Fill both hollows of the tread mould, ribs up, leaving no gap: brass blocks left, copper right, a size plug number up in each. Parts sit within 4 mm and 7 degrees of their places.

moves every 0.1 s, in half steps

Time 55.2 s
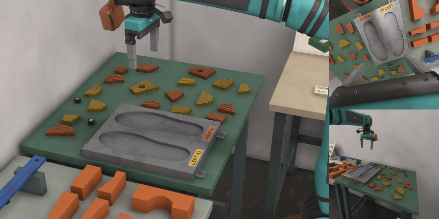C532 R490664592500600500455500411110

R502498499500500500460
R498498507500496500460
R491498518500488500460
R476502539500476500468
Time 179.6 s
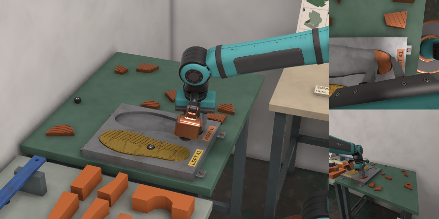C532 R527721593502598520599500488038

R510502497
hold
hold
hold
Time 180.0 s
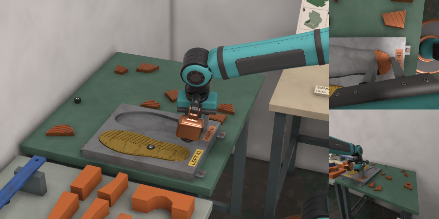C532 R528722593502598520599500488038

hold
R502498499500500500510
R502498499500500500507
hold
hold
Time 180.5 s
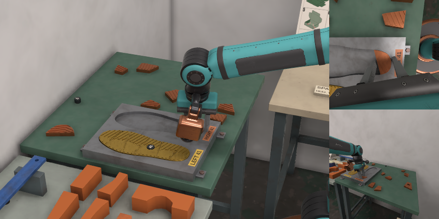C532 R528722593502598520599500488045

R502494499
R502486499
R497478505
R492474513
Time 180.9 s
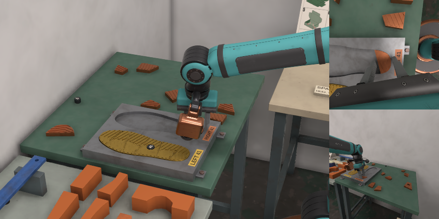C532 R528720593502598520599500488045

R479474534500502500500
R465474557500504500500
R448476583500506500508
R433480607500508500500
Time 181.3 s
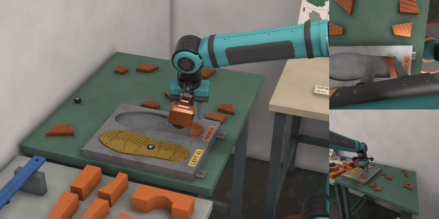C532 R521716603503598520599500486053

R425484622500510500500
R419486630498510501500
R418488632496510501500
R418490632496508501500
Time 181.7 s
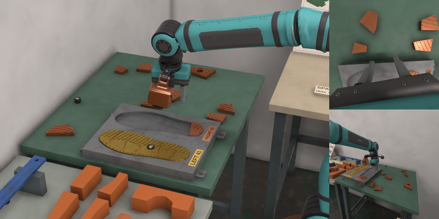C532 R508714624504598517598499480053

R418494632494508502500
R418496632495508504500
R418498634495510504500
R418498632493510504500
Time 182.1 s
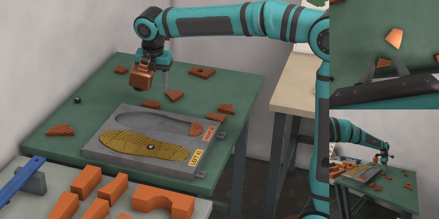C532 R494714646504599513597500475053

R418498632492510502500
R418500632492510502500
R418502632492510502500
R418504632493508504500
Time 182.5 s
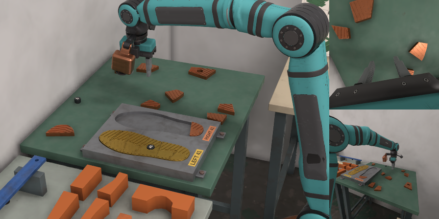C532 R480714667503600508595499470053

R417506631491508505500
R417508631491508505500
R423510622491510505500
R433514609493508504500
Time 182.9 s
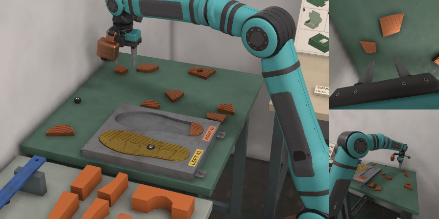C532 R468715686501600502594500466053

R450520581
R469528549499504503500
R484532522
R495528506
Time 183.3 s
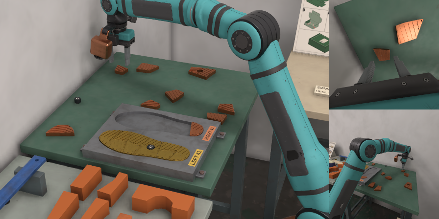C532 R461721697500600500593500463053

R500518500500500500500
hold
hold
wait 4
R499496496
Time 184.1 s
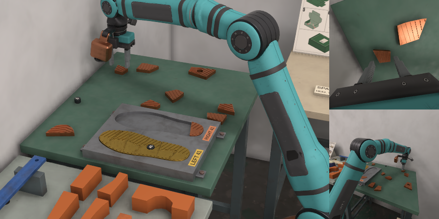C532 R461722698500600500593500463053

hold
hold
hold
R501510497
R501520497
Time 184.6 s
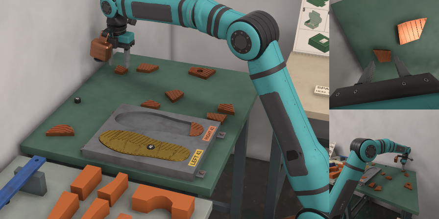C532 R461723697500600500593500463053

R501526497
R501522497
R501514497
R501506497500500500460
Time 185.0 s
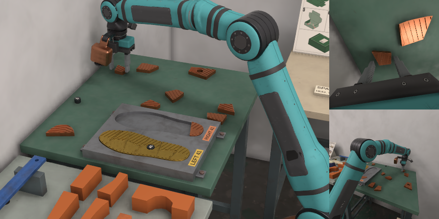C532 R461727697500600500593500463053

R501500497500500500460
R501496497500500500460
R501496497500500500490
R501494496500500500490
R503484491500506500490
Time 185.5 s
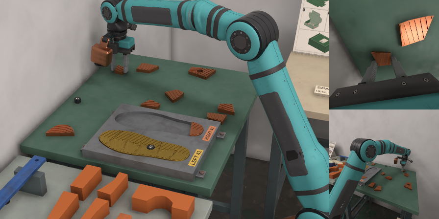C532 R461727697500600500593500463041

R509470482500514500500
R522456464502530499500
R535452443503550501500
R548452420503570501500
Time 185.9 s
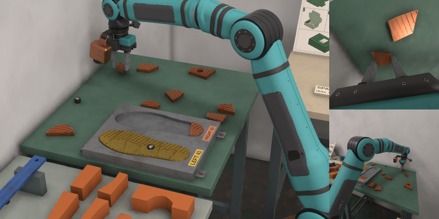C532 R464722693500600500587500450041

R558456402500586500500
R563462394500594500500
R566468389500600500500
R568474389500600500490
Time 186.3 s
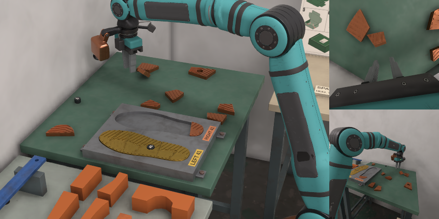C532 R474716677500600501551500414031

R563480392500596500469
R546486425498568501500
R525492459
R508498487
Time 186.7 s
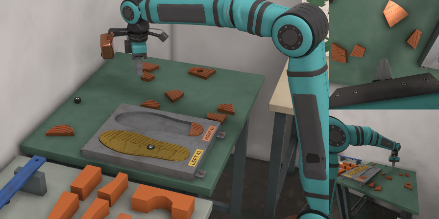C532 R482714663500600500510500401000

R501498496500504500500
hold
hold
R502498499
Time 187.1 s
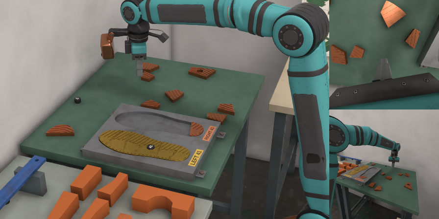C532 R482714663500600500508500400000

R502498499
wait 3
R501496504500490500540
R504496513500478500540
R506496527500460500540
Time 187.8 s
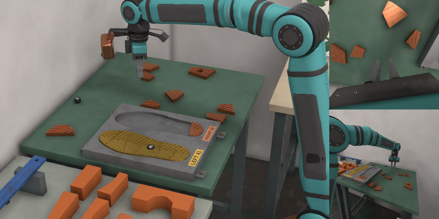C532 R482714664500600500513500401032

R510498539500444500522
R512498551500426500500
R515500560500412500500
R514502567500402500500
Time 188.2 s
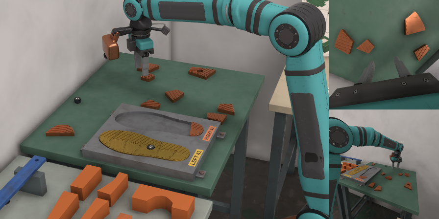C532 R483714671500600500548500412054

R515506569500402500500
R513514563500410500500
R512522551502426499500
R508530533502450499500
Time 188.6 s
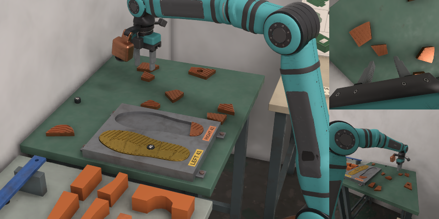C532 R485715681500600500583500444054

R505536515
R501530504
R502522499500498500500
R501512497
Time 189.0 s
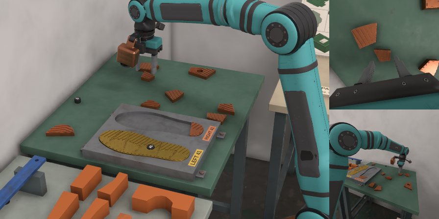C532 R486722684500600500591500459054

hold
hold
hold
R501510497
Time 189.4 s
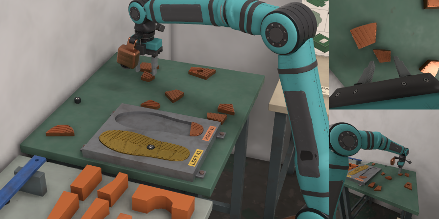C532 R486723684500600500591500459054

R501520497
R501526497
R501522497
R501514497
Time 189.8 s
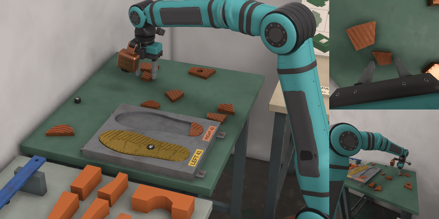C532 R486727684500600500591500459054

R501506497500500500460
R501500497500500500460
R501498497500500500460
R499496498500500500490
R501494497500502500490
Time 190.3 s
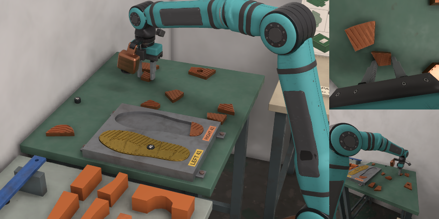C532 R486727684500600500591500458041

R502482493500506500490
R508468485500514500500
R515456466500534500500
R523452445502554499500
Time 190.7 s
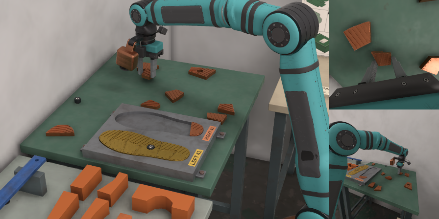C532 R487723681500600500586500448041

R531452423502576499500
R536456407500592500500
R540460400501604502500
R541466395501608502500
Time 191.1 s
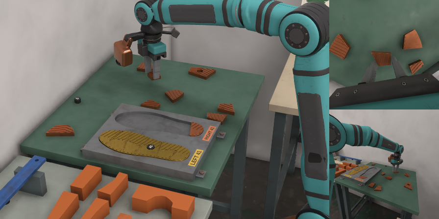C532 R493717667500600500549500413041

R542472393500610500500
R542478393500610500500
R545482394498610501500
R543482395500610500500
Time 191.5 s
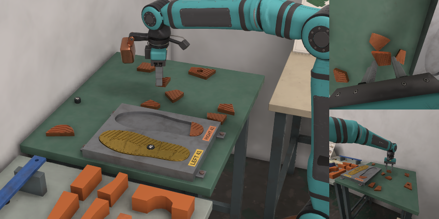C532 R500714650500600500488500401041

R545484394500610500500
R542486393500610500500
R544488392500610500500
R545490394500610500500
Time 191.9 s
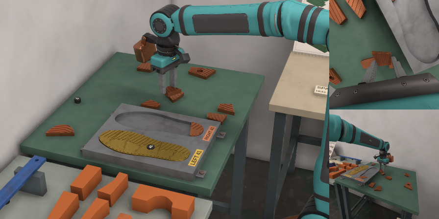C532 R506712634500600501438500422041

R543492395498612501500
R543494395498612501500
R543496395498612501500
R543500396500608500500
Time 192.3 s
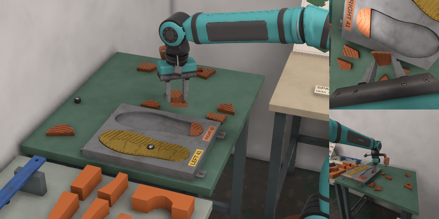C532 R513711617499600500403500474041

R540504406500598500500
R534510420500584500500
R525520444497558499500
R513528467497534499500
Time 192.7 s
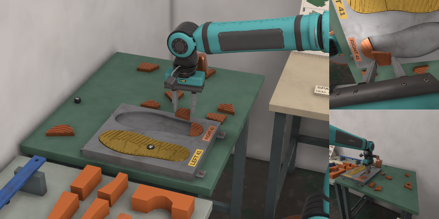C532 R519714603500600501404500526041

R506530486
R503524495500506500500
R503514497
hold
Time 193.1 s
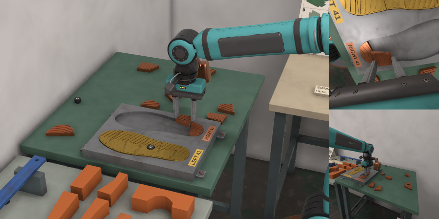C532 R519718602500600500405500531041

R502500499
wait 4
R503496501
hold
hold
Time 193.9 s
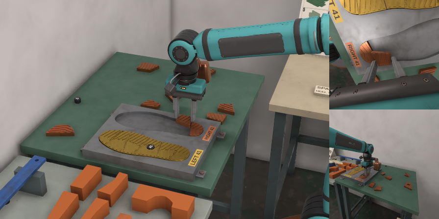C532 R519718602500600500405500531041

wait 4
R500498500
R499498498
hold
R499498498
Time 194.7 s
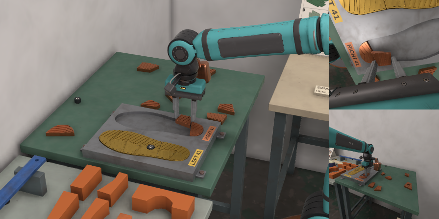C532 R519718602500600501405500531041

R500500500
R500504500
R502508499
R502510499
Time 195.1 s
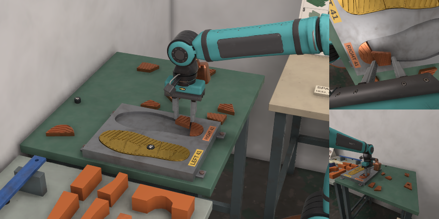C532 R519719602500600500405500531041

R502510499
R504508501
hold
hold
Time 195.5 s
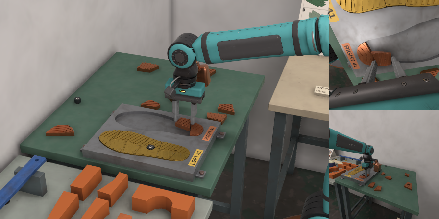C532 R519721602500600500405500531041

hold
hold
R502498499498500501510
R502498499498500501507
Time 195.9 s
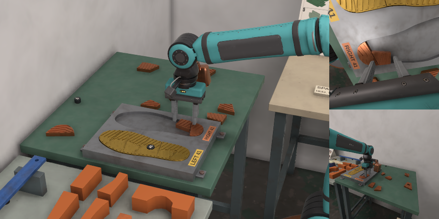C532 R519721602500600500405500531051

hold
hold
R502494499
R502488499
R504478501500504500500
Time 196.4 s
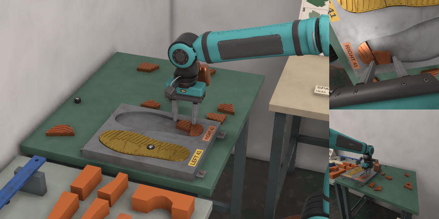C532 R519721602500600500405500531048

R508470504500512500500
R516466510500530500500
R527468519500554500500
R540472527500578500500
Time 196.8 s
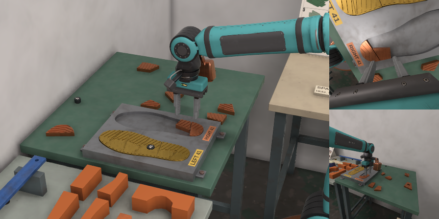C532 R521716603500600500410500544048

R551480535500600500500
R556486539502614499500
R559492540502622499500
R559500542499624498500
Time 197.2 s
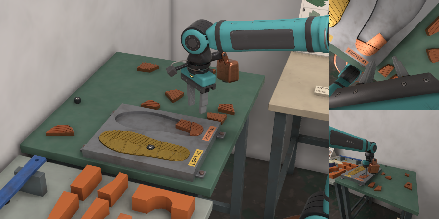C532 R529714610499600500451500587048

R561506542500624500500
R558512538500616500500
R551518535500602500500
R539524525499578498500
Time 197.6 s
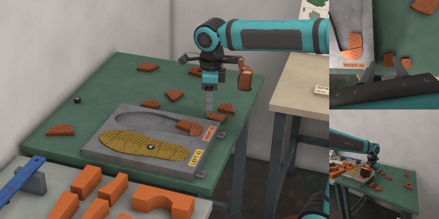C532 R538715616499600500516500599048

R526534517499550498500
R513536508500526500500
R505532503
R504522499
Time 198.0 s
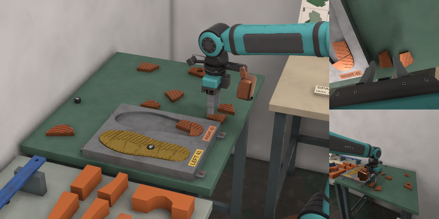C532 R541721619499600500538501593048

hold
R502502499
hold
hold
R502510499
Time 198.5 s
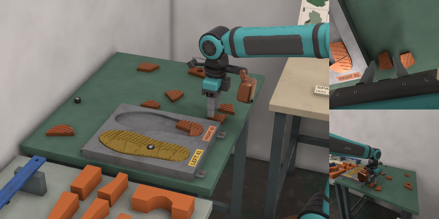C532 R542723618499600500538500593048

R502522499
R502526499
R502522499
R501514497
